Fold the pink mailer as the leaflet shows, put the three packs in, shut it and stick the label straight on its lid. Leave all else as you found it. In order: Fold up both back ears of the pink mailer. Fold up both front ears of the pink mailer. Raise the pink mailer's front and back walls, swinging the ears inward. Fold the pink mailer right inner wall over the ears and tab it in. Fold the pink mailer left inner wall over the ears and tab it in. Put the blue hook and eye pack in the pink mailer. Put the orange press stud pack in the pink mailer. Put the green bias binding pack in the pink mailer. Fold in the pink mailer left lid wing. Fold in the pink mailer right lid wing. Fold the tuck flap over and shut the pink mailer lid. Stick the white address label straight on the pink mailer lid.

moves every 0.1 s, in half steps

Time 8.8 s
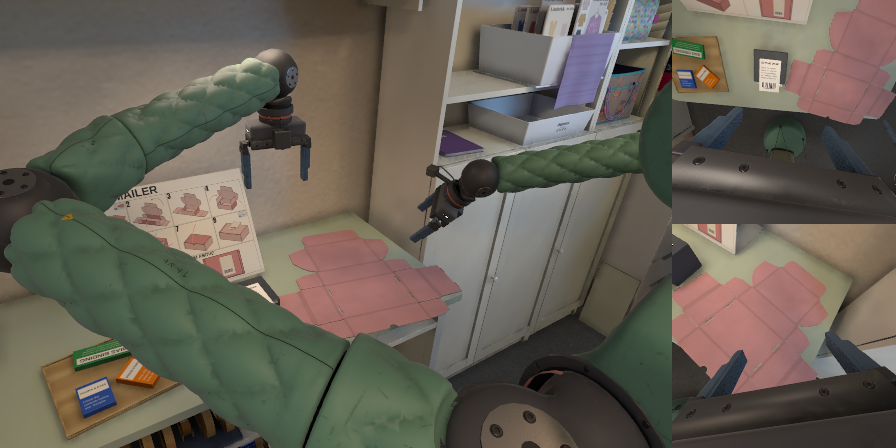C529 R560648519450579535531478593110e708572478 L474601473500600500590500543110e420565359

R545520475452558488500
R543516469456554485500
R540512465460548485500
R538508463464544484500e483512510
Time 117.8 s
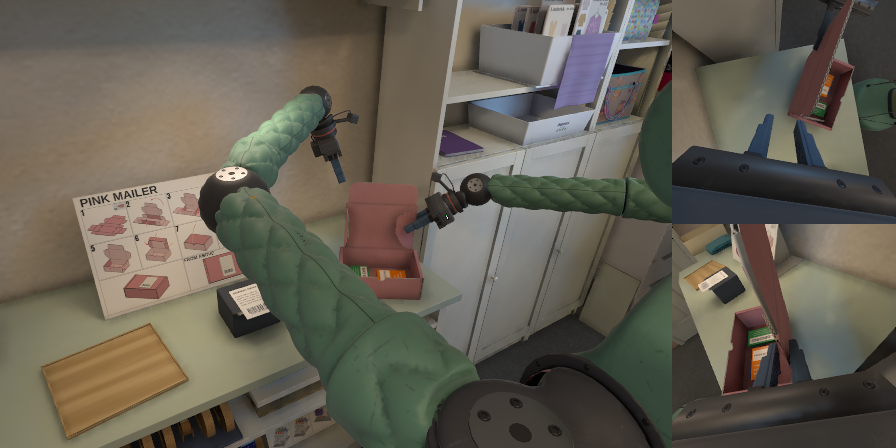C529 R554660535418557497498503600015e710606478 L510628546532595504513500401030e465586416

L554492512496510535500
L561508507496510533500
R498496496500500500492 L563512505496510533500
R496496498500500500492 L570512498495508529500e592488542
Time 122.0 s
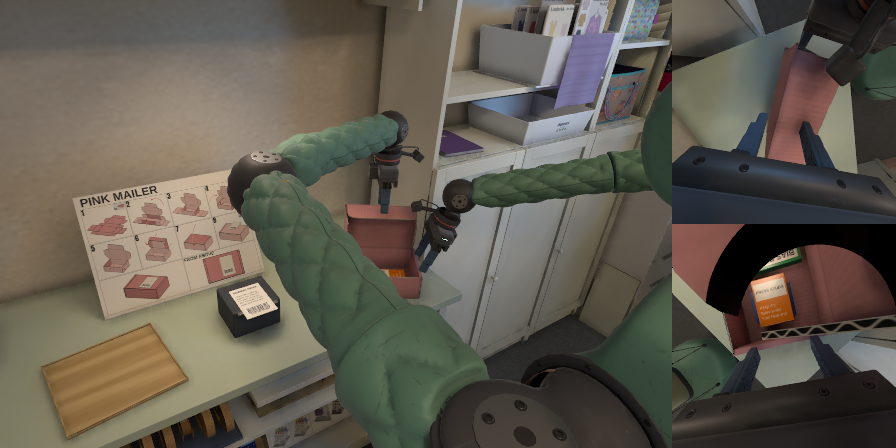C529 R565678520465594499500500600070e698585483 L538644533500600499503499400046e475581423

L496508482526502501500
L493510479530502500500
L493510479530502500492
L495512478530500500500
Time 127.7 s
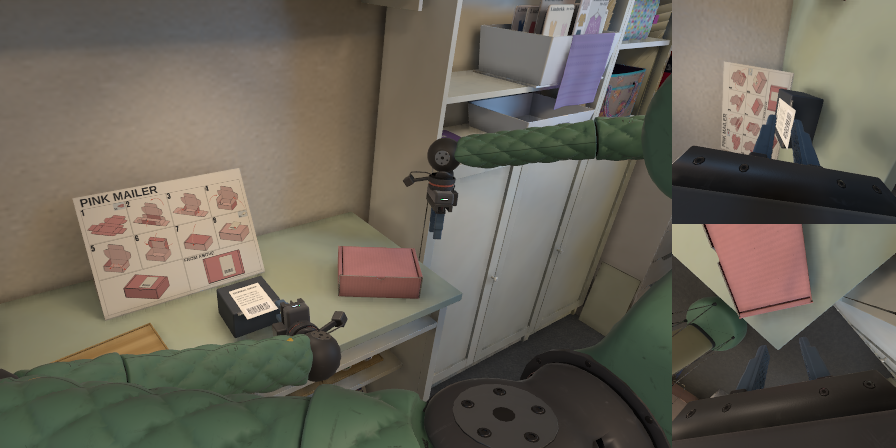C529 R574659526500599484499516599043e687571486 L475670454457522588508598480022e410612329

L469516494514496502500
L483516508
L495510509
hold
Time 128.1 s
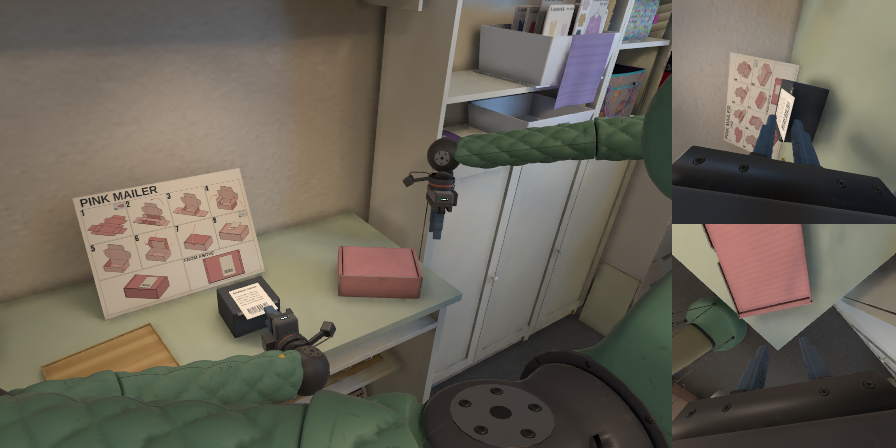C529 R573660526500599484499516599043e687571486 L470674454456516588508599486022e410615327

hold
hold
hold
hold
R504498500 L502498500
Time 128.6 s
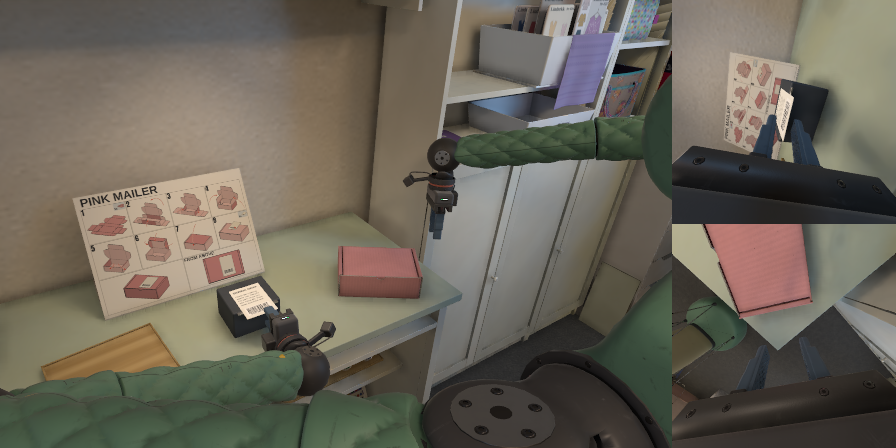C529 R574659526500599484499516599043e687571486 L470674454456516588508599486022e410615327

R504498502
hold
R502498498
hold
Re486516504 L500498500e503512510
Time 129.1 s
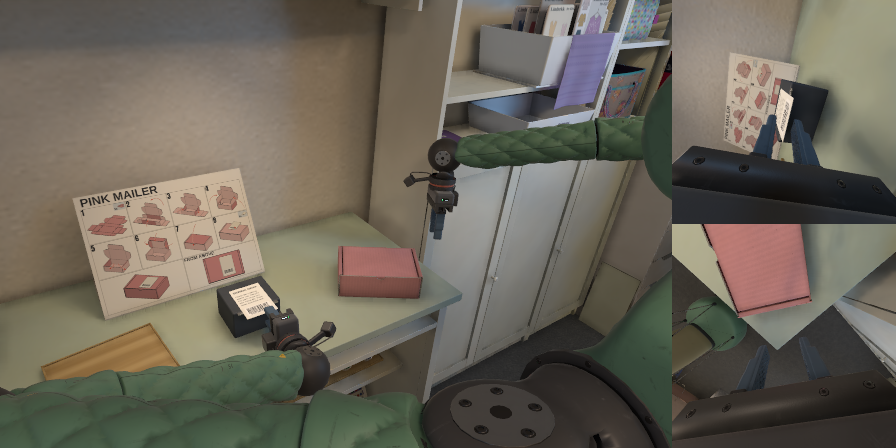C529 R574660526500599484499516599043e687572486 L470674454456516588508599486022e410615327

L493506507500498502500
L486512516
L480510522
L481508524
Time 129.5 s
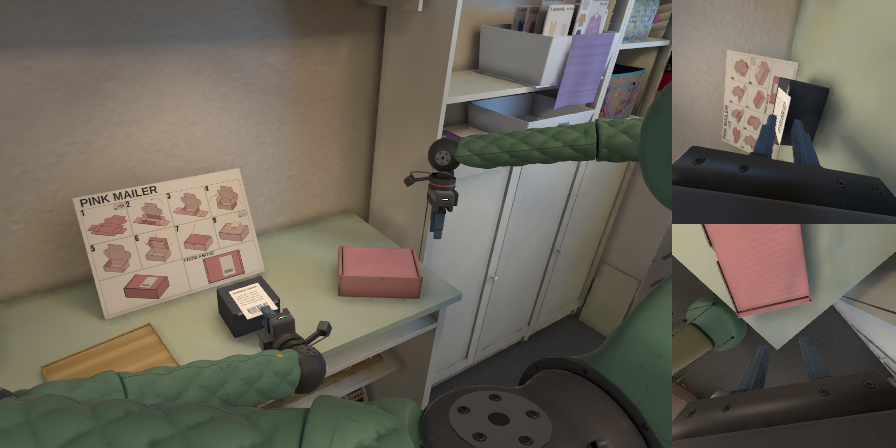C529 R574660526500599484499516599043e687573486 L467676458455516588507599486022e410617328

L484502522
L490498517
L495498509
hold
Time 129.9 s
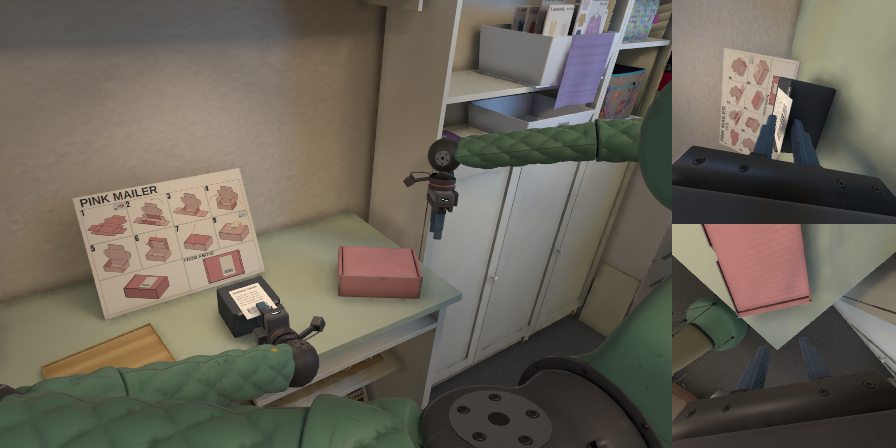C529 R574660526500599484499516599043e687573486 L464677462455516588507599486022e410617329

L502496498
L502496498500500500478
hold
hold
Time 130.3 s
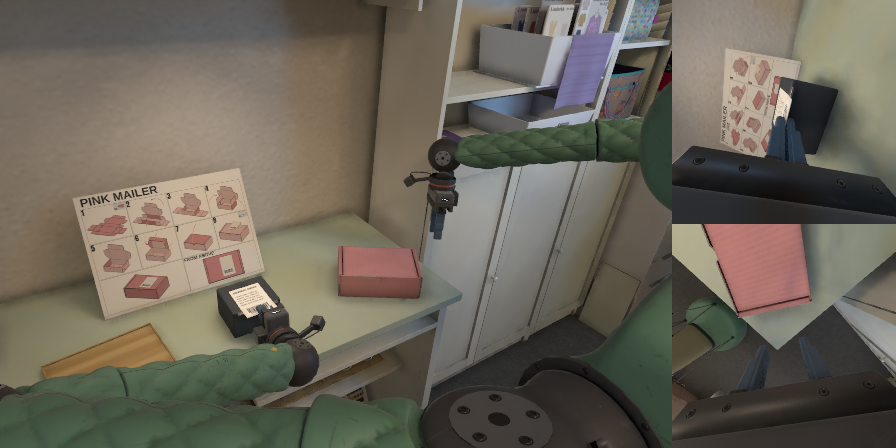C529 R574660526500599484499516599043e687573486 L464676462455515588507599487000e410617329

hold
hold
hold
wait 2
L505506493
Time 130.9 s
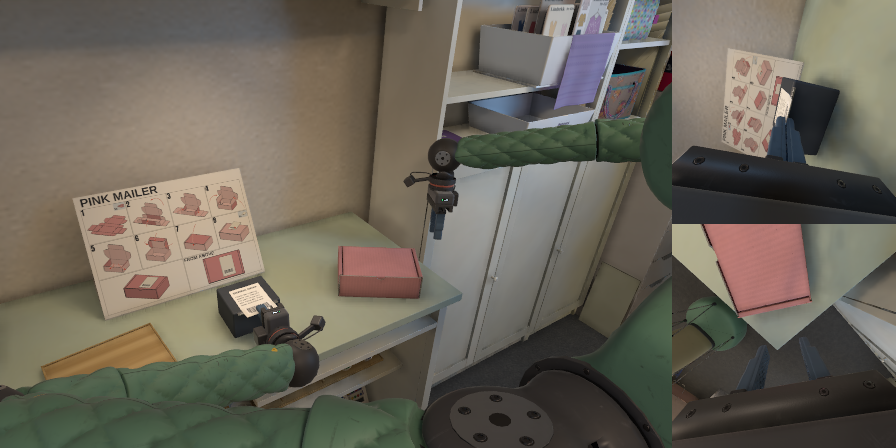C529 R574660526500599484499516599043e687573486 L464676462455514588507599488000e410617329

L509506489e501496510
L512504484
L517502476
L524492463496500498500
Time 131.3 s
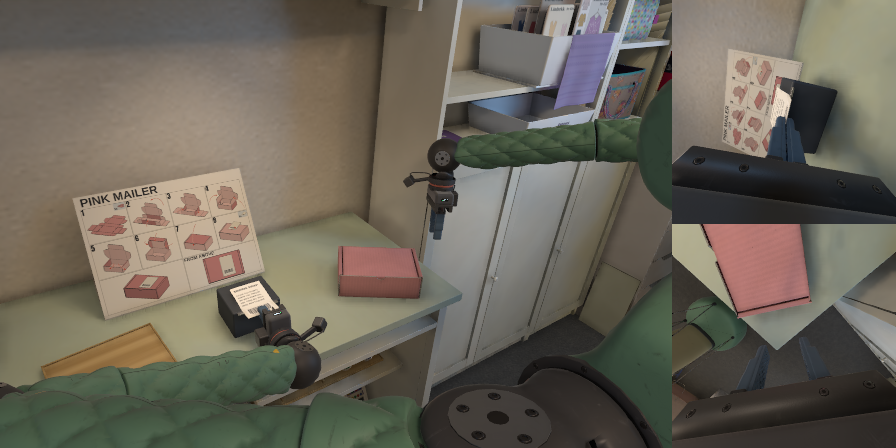C529 R574660527500599484499516599043e687573486 L466676460454514588507599488000e410617329

L531478452
L538456443e494486483
L544442444498502500500e494480487
L561444475500506500500e500488516
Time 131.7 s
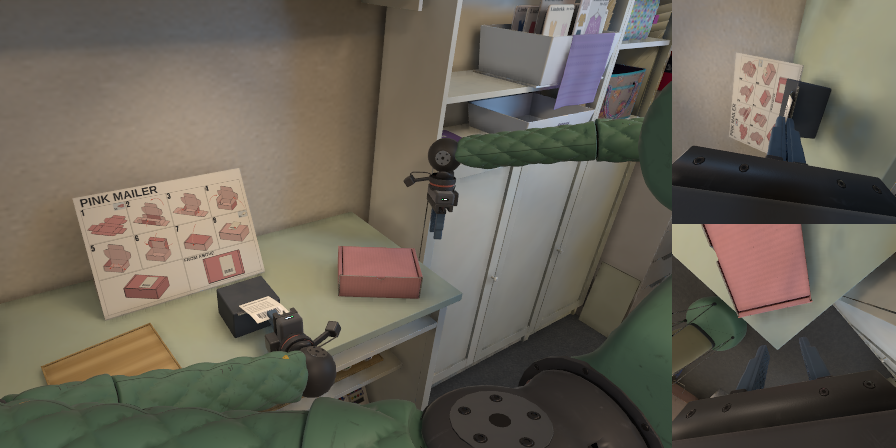C529 R574660526500599484499516599043e687573486 L474668449455516588507599486000e409614324

L578458515500512500500e508498553
L583478553500518500500e517506579
L581494573500520500500e525510592
L582502581500520500500e528510597
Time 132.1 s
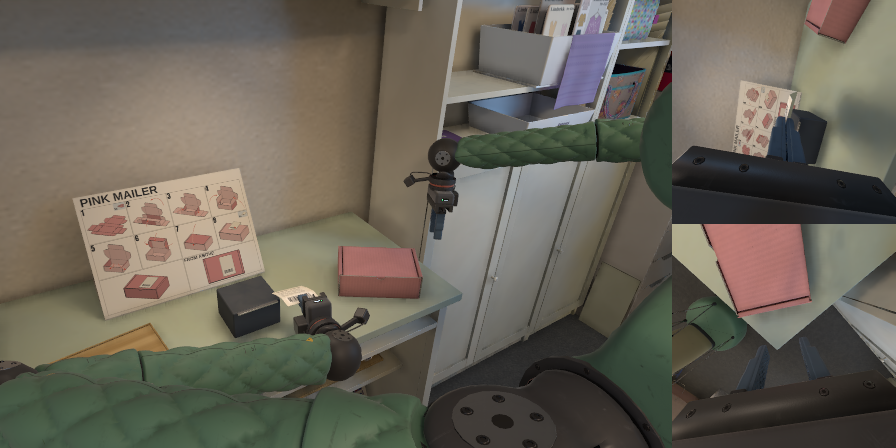C529 R574660527500599484499516599043e687573486 L491663458466516593506599485000e412615339

L580502579500520500500e534508597
L579500575500520500500e533504589
L579498575500520500500e536508584
L580502579500520500500e540508586
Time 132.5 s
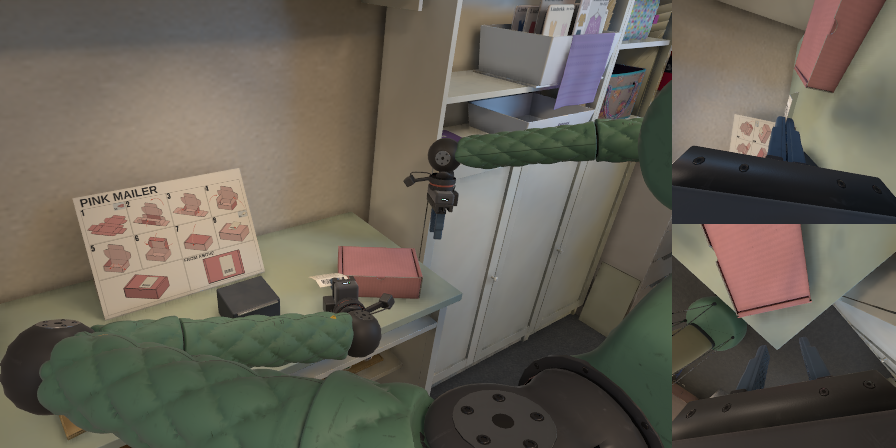C529 R574660526500599484499516599043e687573486 L509663476480516597503599484000e419616358

L580502579500520500500e542504584
L578502577500520500500e544502579
L578502577500522500500e545502575
L573502570500520500500e544502569
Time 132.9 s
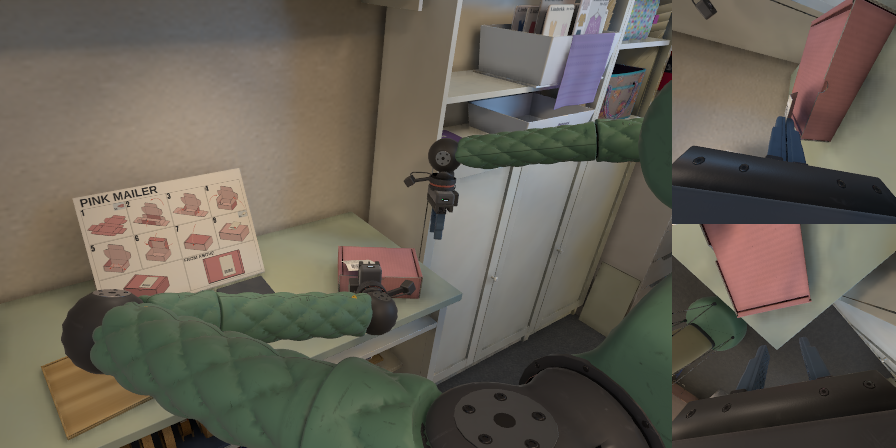C529 R574660527500599484499516599043e687572486 L526665494495516599501599484000e428616375

L568500564500518500500e544504563
L554498552500514500500e538502552
L545498543500512500500e533504542
L534500532500510500500e526506531
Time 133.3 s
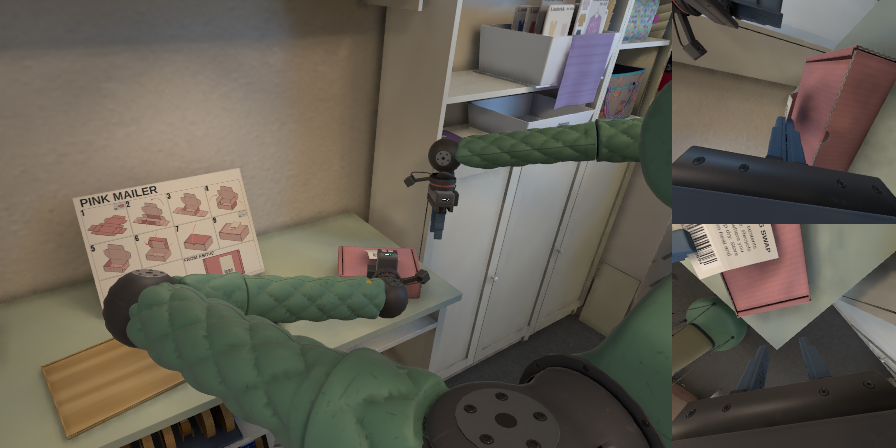C529 R574660527500599484499516599043e687572486 L539665507506516599499599484000e436616387

L523500521500506498500e521506524
L511496509e512500515
Le507504507
hold
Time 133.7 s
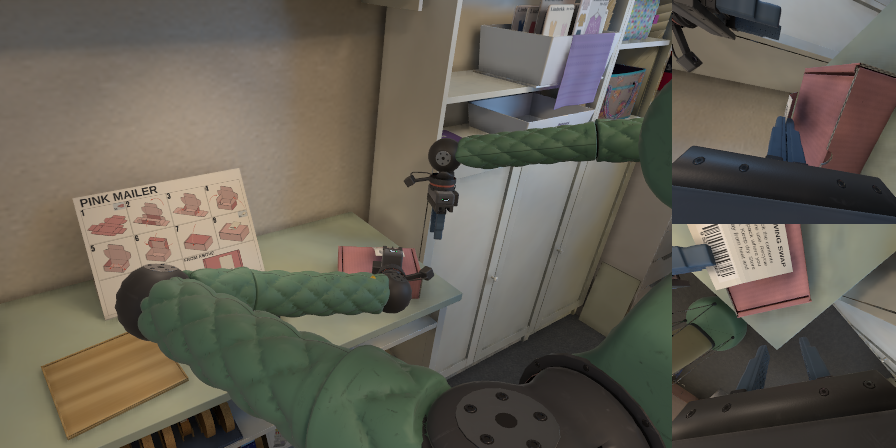C529 R574660527500599484499516599043e687572486 L542665510509516598499599484000e438616390

hold
hold
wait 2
L498496496
hold
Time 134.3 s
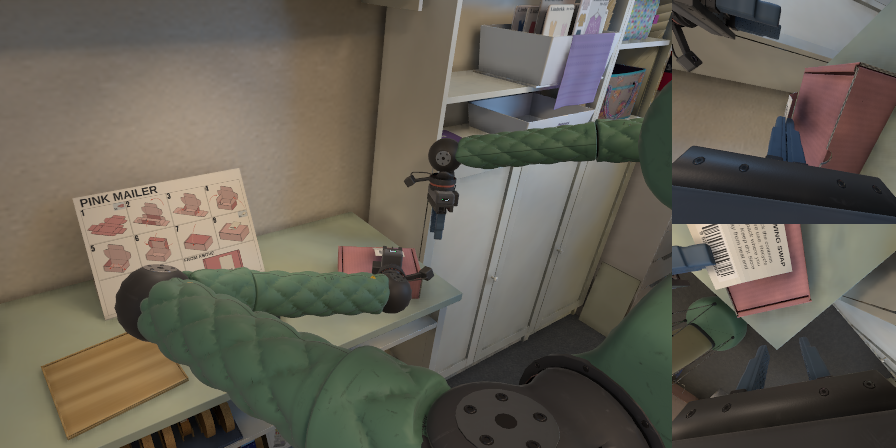C529 R574660527500599484499516599043e688573486 L542665510509516598499599484000e438616389

hold
hold
R479502496 L498510496
R457508497 L498522496
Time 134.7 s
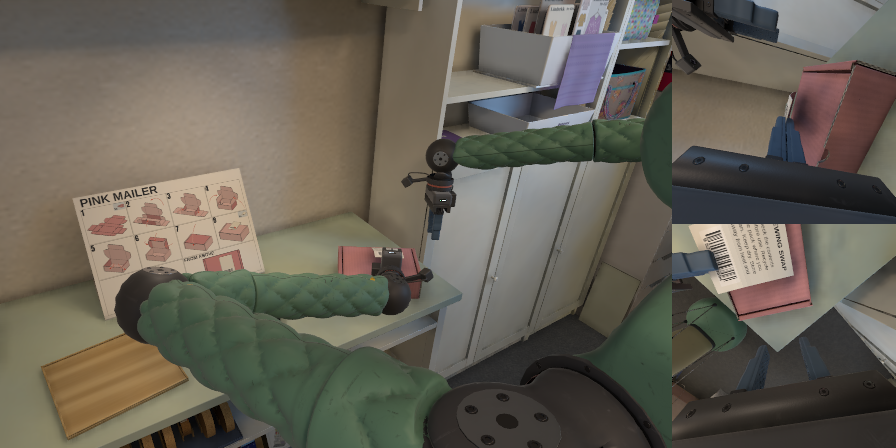C529 R571661526500599484498516599043e686573486 L542667510509516598499599484000e438617389

R439514497 L498528496
R429516496e420516520 L498526496
R429518494e418516518 L499524494
R437516495e423522515 L501520494
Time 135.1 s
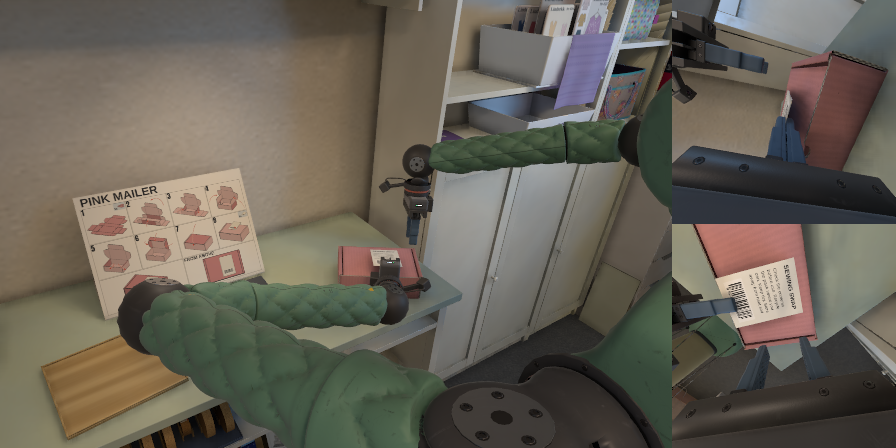C529 R557665526500599484499516599043e672575490 L542674510509516598499599484000e439621388

R443514497e429524512 L501510494
R445512496e431522510
R451512496
R461516495
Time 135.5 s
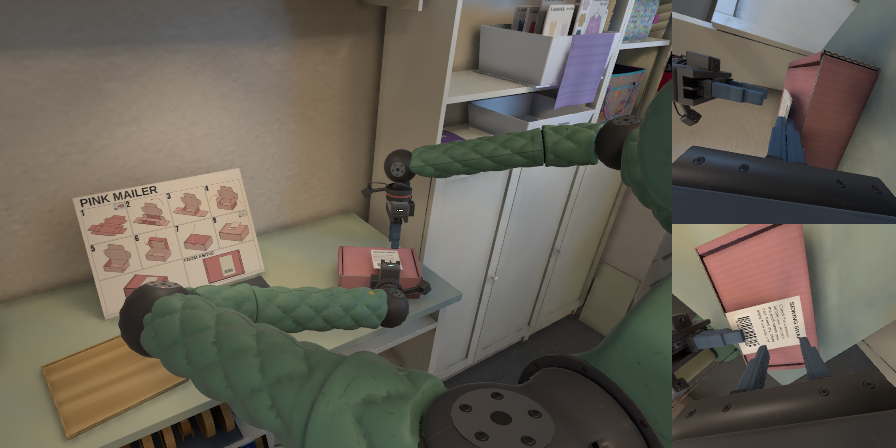C529 R545669526500599484499516599043e661577491 L542675509509516598499599484000e439623388

R471520497
R482524498
R492524497
R498522496
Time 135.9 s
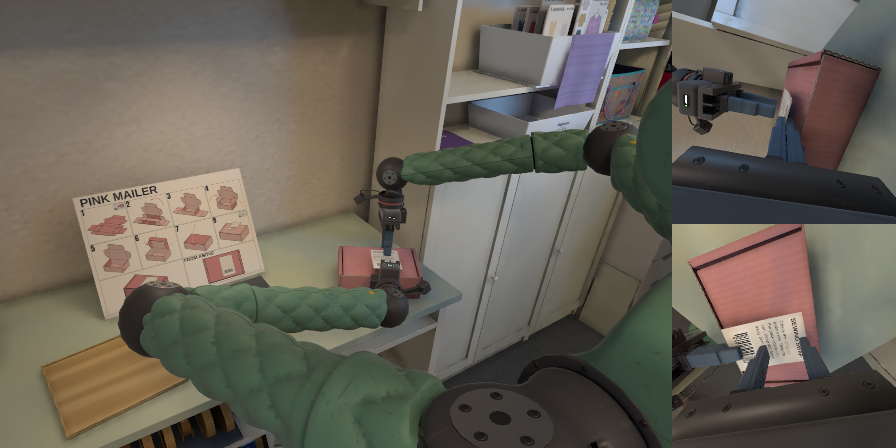C529 R542675526500599484499516599043e656581492 L542675509509516598499599484000e439623388

R500516498
R500510498e476514503
R500504498
hold
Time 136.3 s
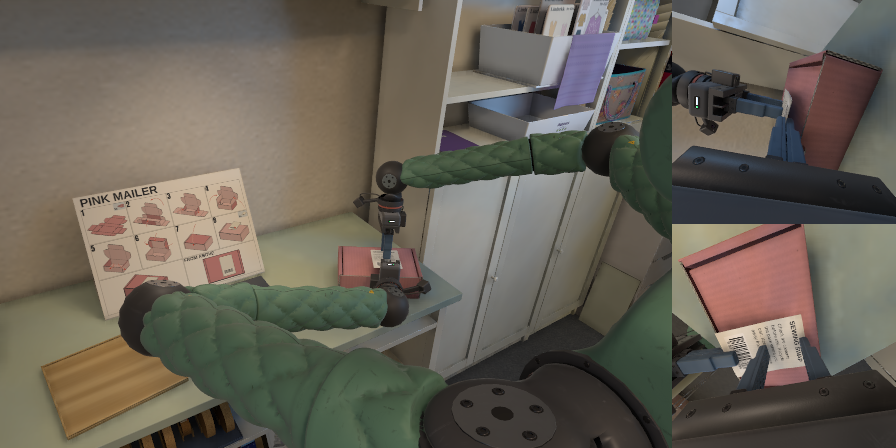C529 R542676526500599484499516599043e655581492 L542674509509516598499599484000e439622388

L500500498
hold
L500496498500502502513
L500492498
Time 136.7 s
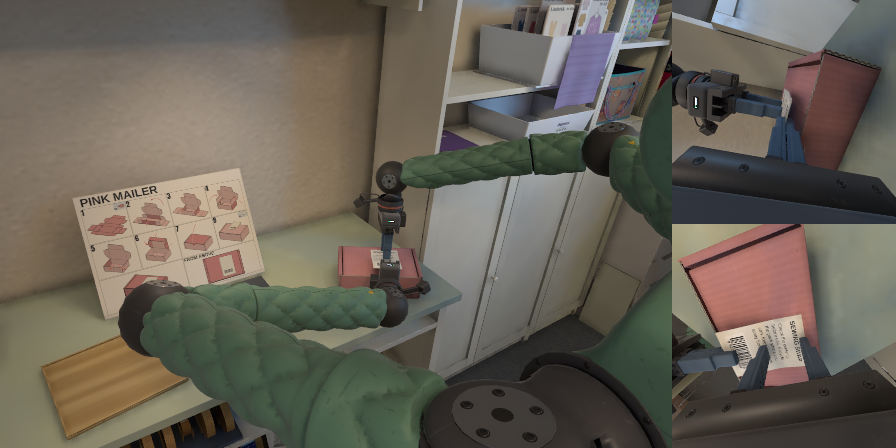C529 R542677526500599484499516599043e655581492 L542674509509516598499599484001e439622388

R502502496 L500488498502500500500
L500490498
L500494498500500500500
hold
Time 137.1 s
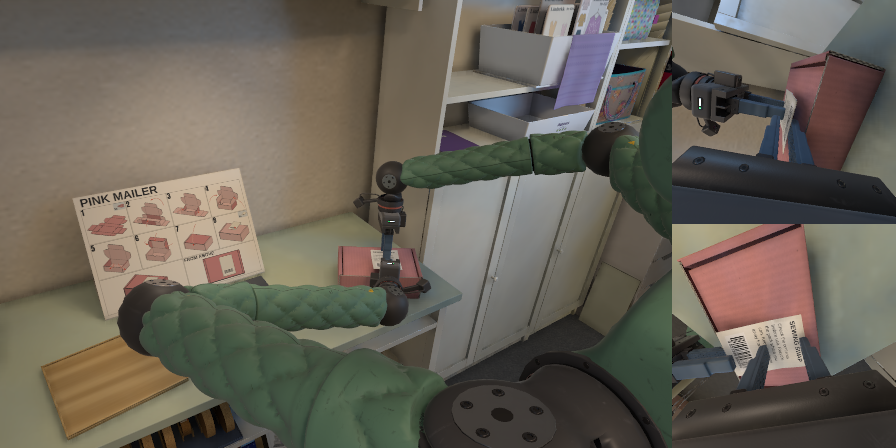C529 R542677526500599485499515599043e655581492 L542673509509516598499599484013e439622388

hold
hold
L497494474
L489490455500500500504
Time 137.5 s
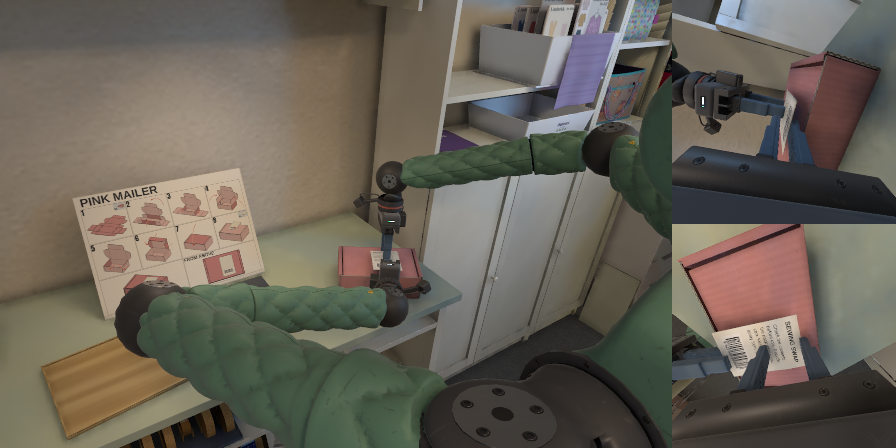C529 R542677526499599485499515599043e655581492 L541673506509516598499599484013e438622387

L460484452496500500500e465480462
R502502496500500500500 L432478468492500499509e456460455
R502504496508500499500 L413474480488500499500e454450449
R502506496516500498500 L410476488486500500513e456446449
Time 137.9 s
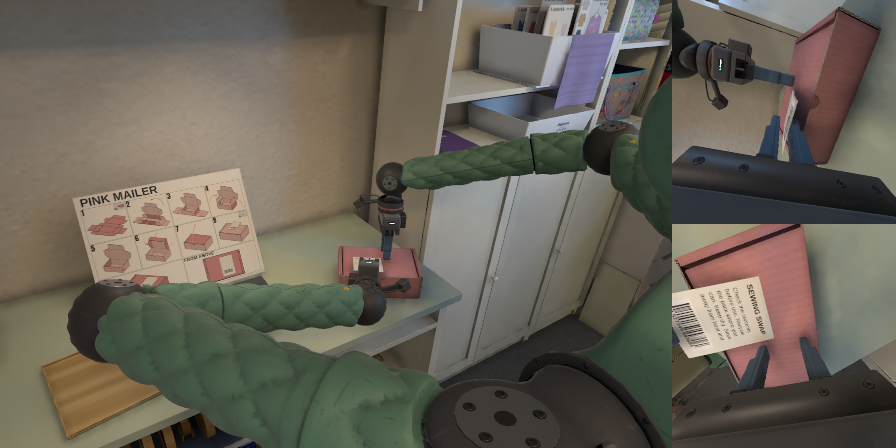C529 R542677526500599489499511599043e656581492 L526669500509523597499597477013e428614376

R502508496518500500500 L415474494488500499500e465448456
R502508496518500500500 L421476495490500499517e469450459
R502508498510500501500 L435480496492500501500
R502504496502500500500 L447484496492500501500
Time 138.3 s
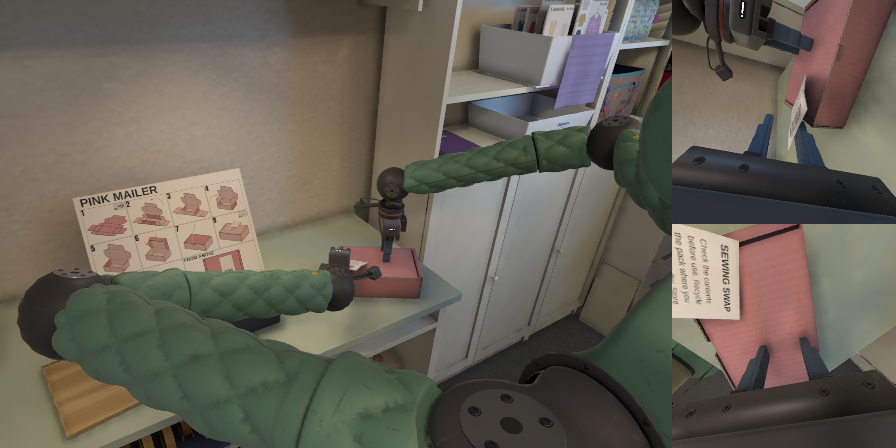C529 R542678526499600501499499600043e657578492 L510664499509530595499595470030e421602366

R503492492 L459488497494500501500
R502480484 L473490497496500500500
R503480457 L487492495
R502488435e498498500
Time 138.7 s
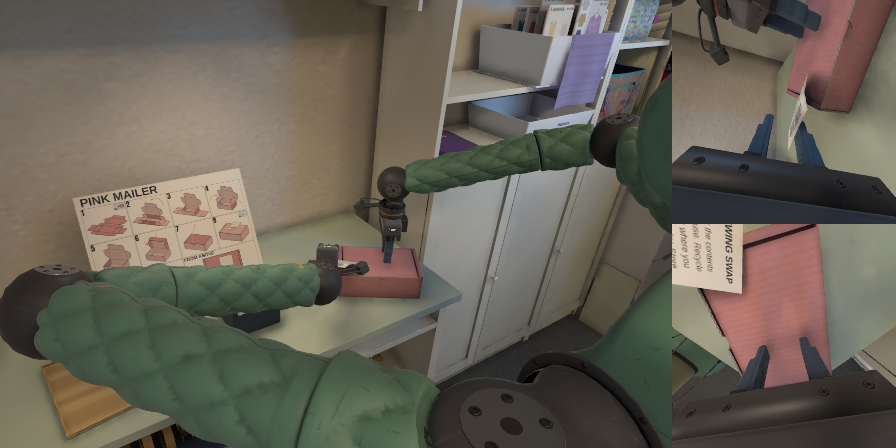C529 R542676519500600500499500600043e658576492 L504663499509532594499595468030e418598362

R502502447e490504501 L502496498
R501512476
R501520492 L502500500
R502516498
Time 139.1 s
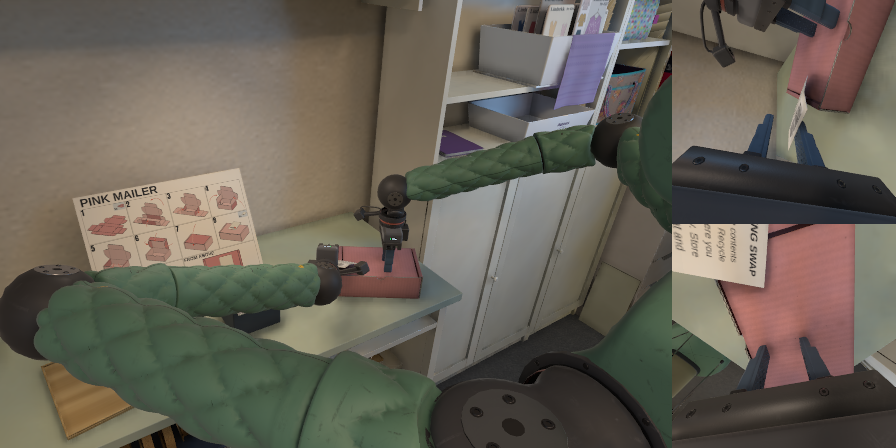C529 R542678514500600500499500600043e658576492 L504663499509532594499595468030e418598362

R502508500
hold
hold
hold
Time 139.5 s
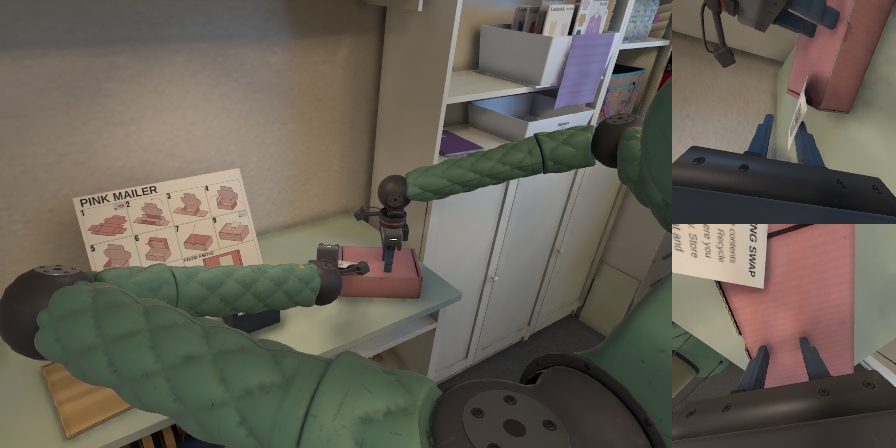C529 R542678514500600501499499600043e658577492 L504663499509532594499595468030e418598362

hold
hold
L504498502
hold
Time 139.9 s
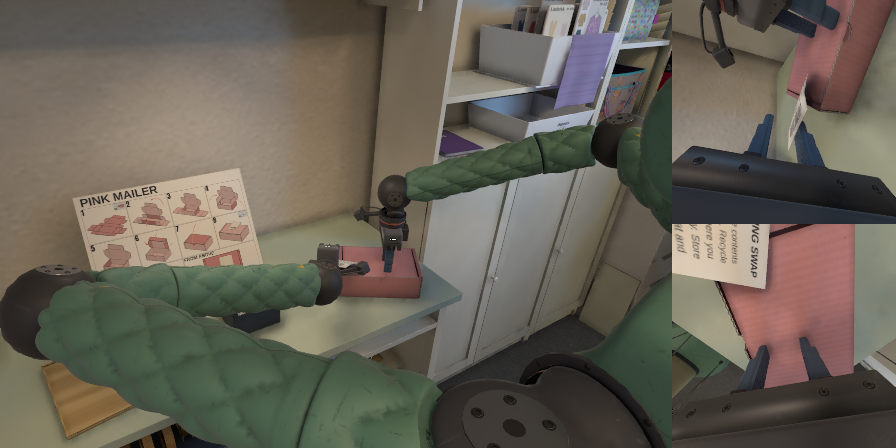C529 R542678515500600501499499600043e658577492 L505663499509532594499595468030e419598362

hold
hold
R502502498 L502496498500500500518
R502498498 L502496500500500500535
R502494500
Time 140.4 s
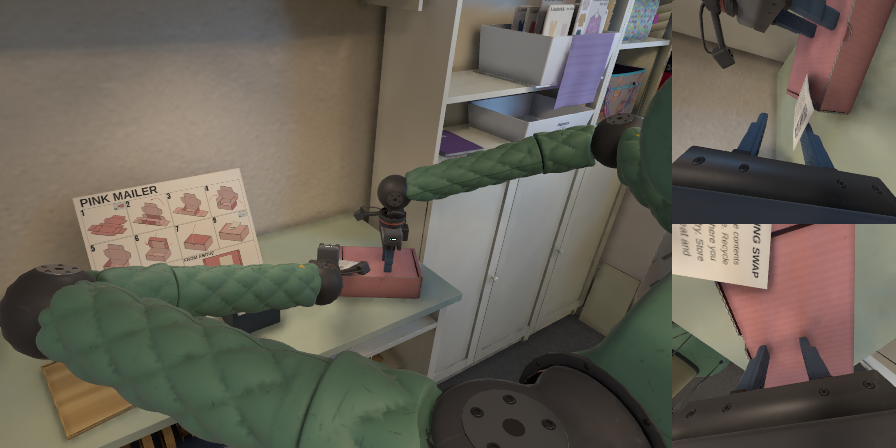C529 R542678515500600500499500600043e658577492 L505663499509532594499595468056e419598362

R502492500 L502496498500500500527
R504488498
R504482496 L502496498500500500517
R502470498
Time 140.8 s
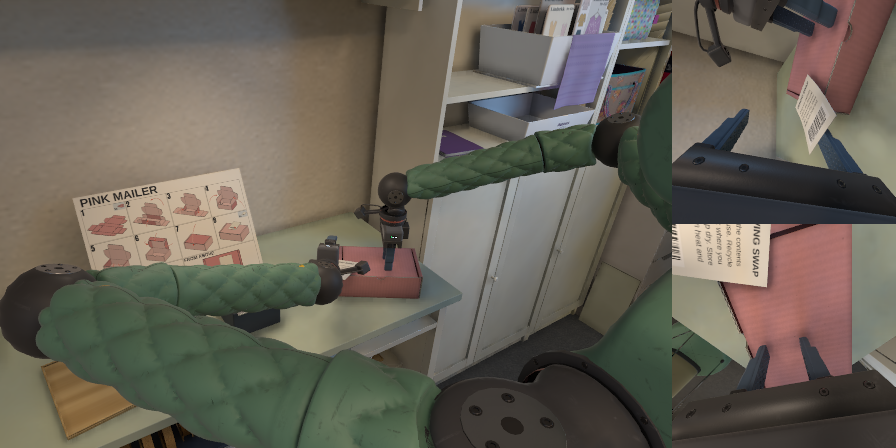C529 R542676514500600500499500600043e659576491 L505663499509532594499595467100e419598362

R506458499500500500510e496486498
R530448500e520480496 L502498498
R556446499500500500523e549480492
R578454499e563488491
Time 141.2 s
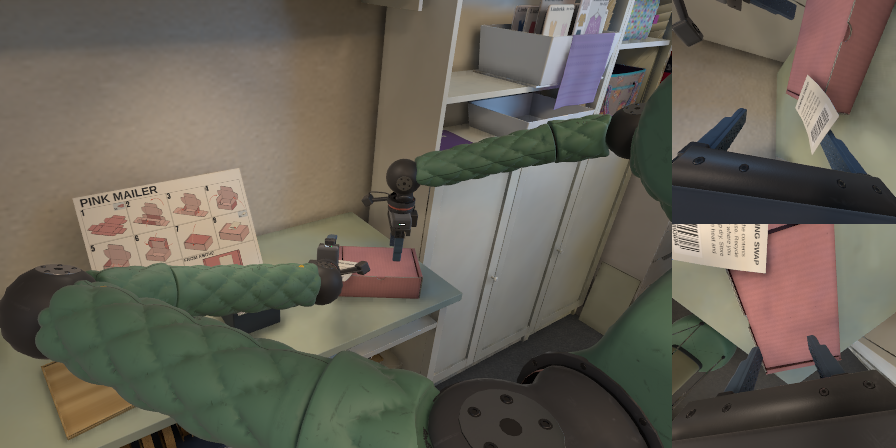C529 R548667515500600500499500600066e667570490 L505663499509532594499595467100e419598362

R591462501500500500513e573492487
R593470501e575498485
R587470500500500500511e567502484
R578472499e562500483
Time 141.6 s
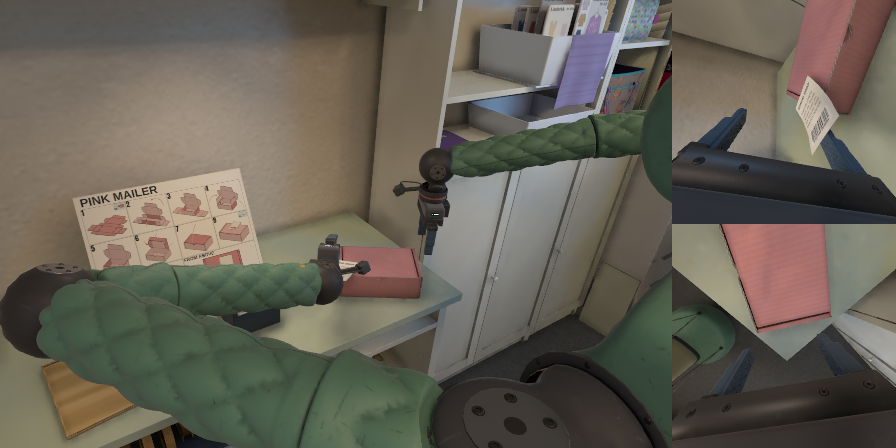C529 R567659515499600500499500600090e686567486 L505663499509532594499595467100e419598362

R570476498500500500506e552500484
R558478499
R548482498500500498504
R536486498
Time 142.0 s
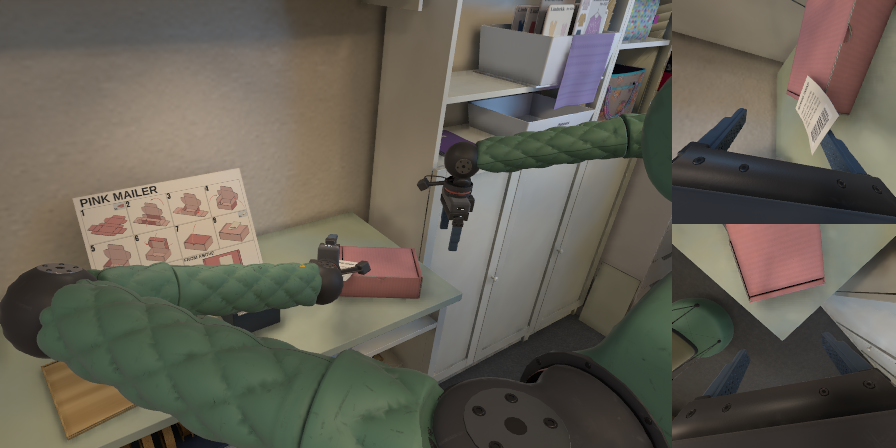C529 R581655515499600500499500600100e699566481 L505663499509533594499595467100e419598362

R526488499
R512492499
hold
R500496498
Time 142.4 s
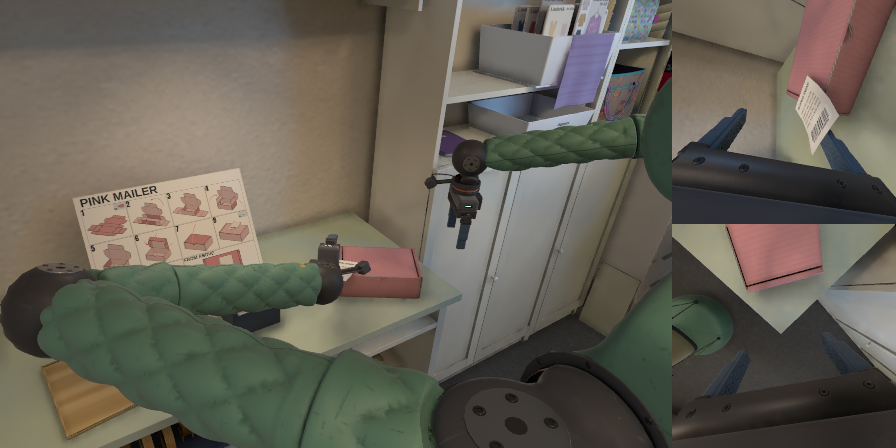C529 R585654515500600500499500600100e702566480 L505663499509533594499595467100e419598362

hold
hold
hold
R500496496 L498496496
R498496496 L497496494
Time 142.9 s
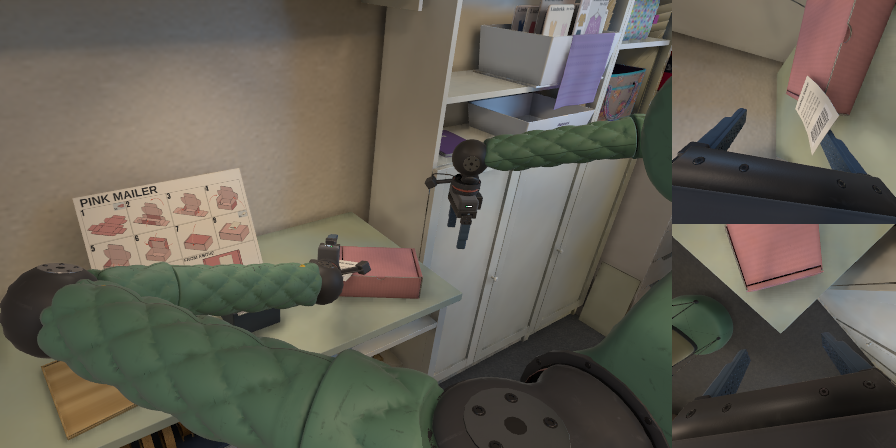C529 R585654515500600500499500600100e703566480 L505663499509533594499595467100e419598362

hold
hold
hold
L500502496
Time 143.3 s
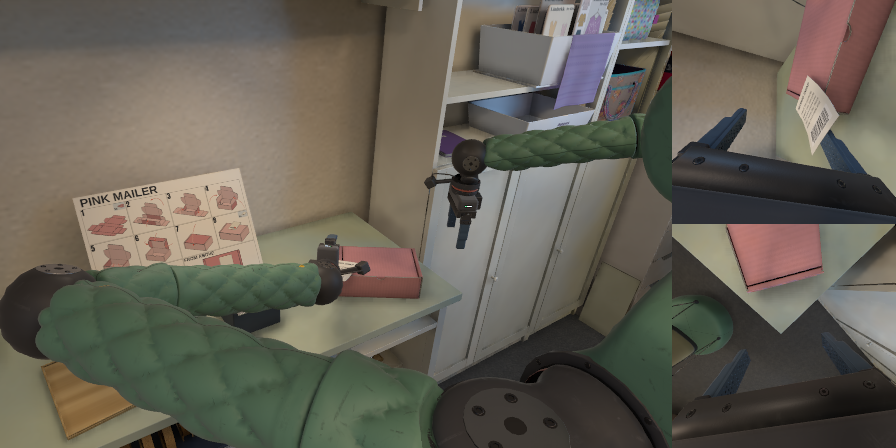C529 R584654515500600500499500600100e702566480 L505663499509533594499595467100e418598362

L499506494500500500484
L499508494
L501508494500500500473
L499510494
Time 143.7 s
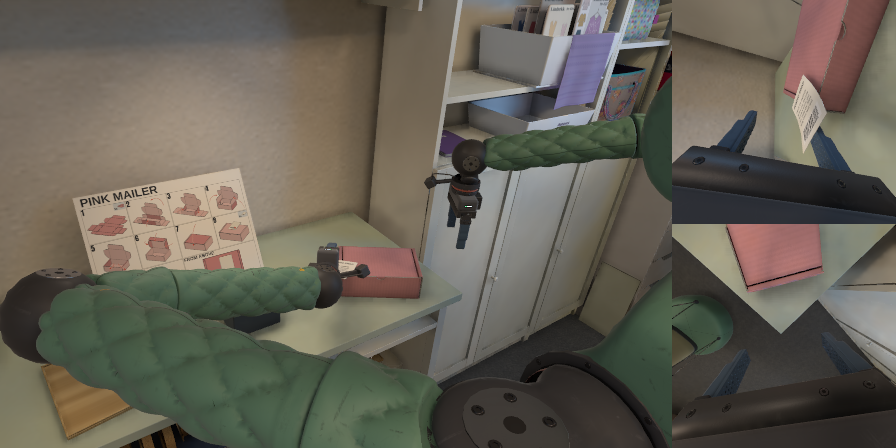C529 R584654515500600500499500600100e702566480 L505665498509533594499594467066e418600362

L499508494500500500484
L499508494
L501508494500500500483e505508509
L499508494e503508506
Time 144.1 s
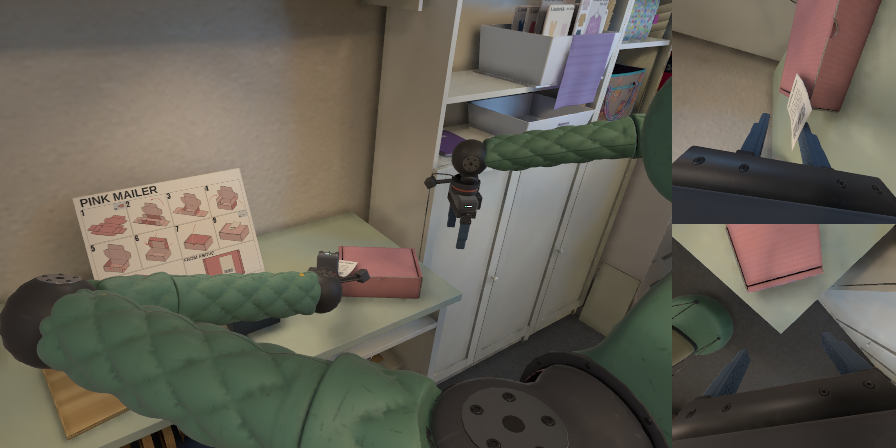C529 R584654515500600500499500600100e702566480 L505668497509533594499594467033e418601361

L499508494500500500483e502512504
L499508492e505514505
L499508492e505510507
L500504496
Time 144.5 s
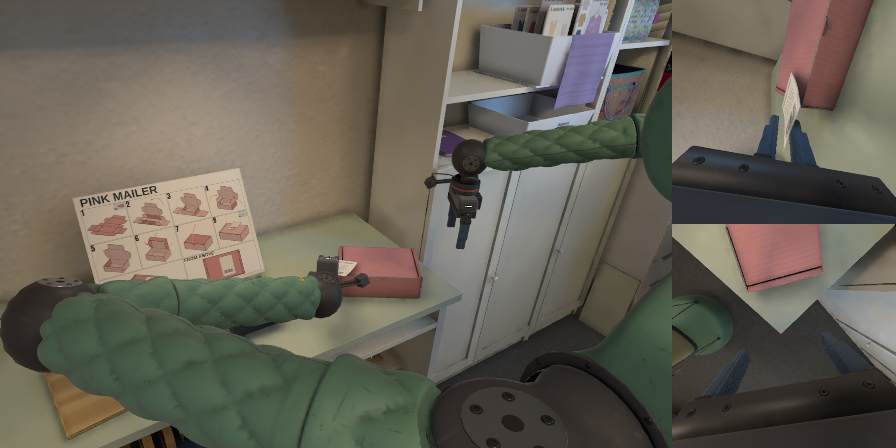C529 R584654515500600500499500600100e702566480 L504670496509533594499594467016e418603361

hold
hold
L500498496502500500484
hold
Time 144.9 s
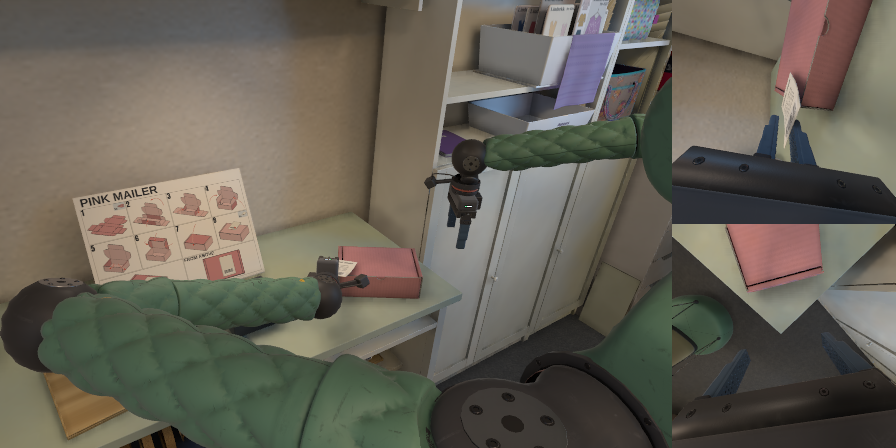C529 R584654515500600500499500600100e702566480 L505671496509533594499595467016e418603361

hold
hold
hold
hold
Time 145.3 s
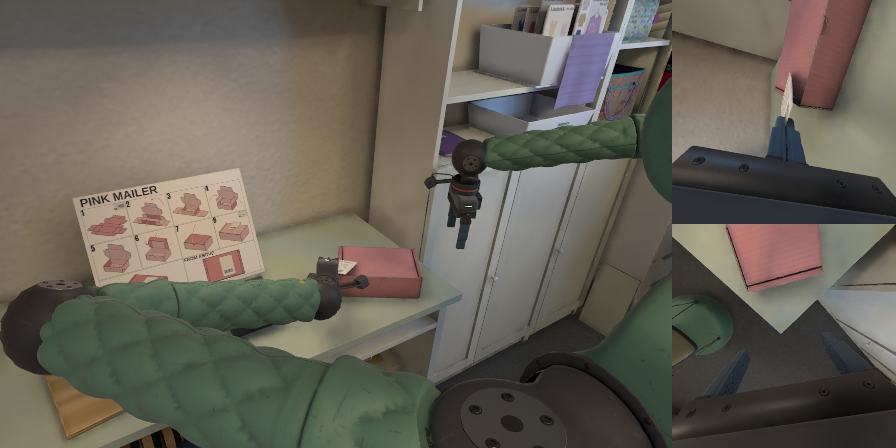C529 R584654515500600500499500600100e702566480 L504671496509532594499595468000e418604361

L502474500504494502500
L508454503508486503500
L538462516510482503500e529512555
L568480528510480503500e551526589
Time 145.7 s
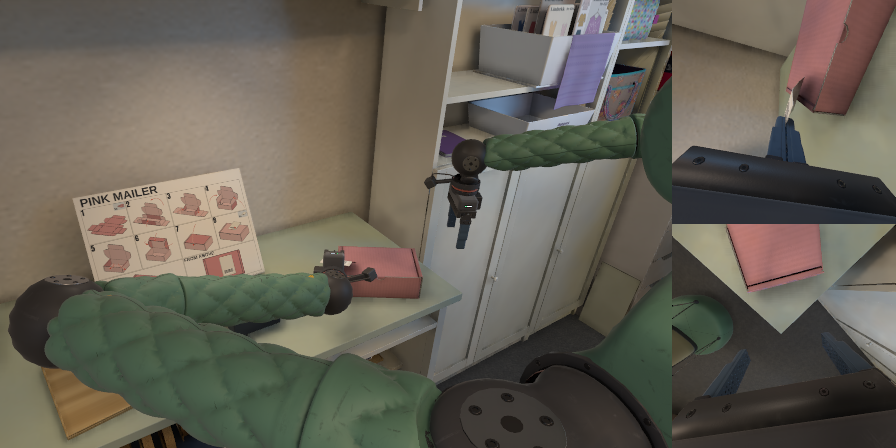C529 R584654515500600500499500600100e702566480 L508664498501528596500596472000e421604365

L587492536511480505500e565538603
L589500534511482505500e572546600
L584502530508484503500e573544592
L574498526508486503500e570540578
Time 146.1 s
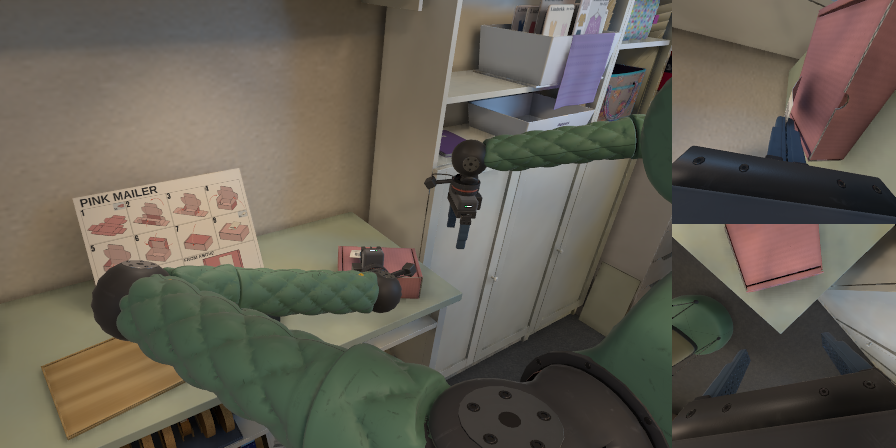C529 R584654516500600500499500600100e702566480 L527664506486521597501598479000e435612386

L561498519508488503500e560530563
L548498516506490501500
L538498512504492502500
L525498507
